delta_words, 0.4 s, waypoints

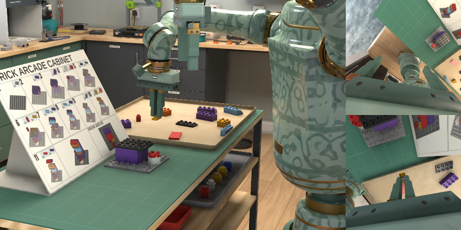R -41 404 1586, -3 100 2, -90 -4 44, 9. L 33 193 1211, 0 100 0, -15 0 99, 110. Base. Camera 499, 0 25 97, 100 -1 0

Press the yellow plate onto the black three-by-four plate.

R left 11 up 1 near 100 ccw 2 tipleft 1 close 9 L right 0 tipaway 0
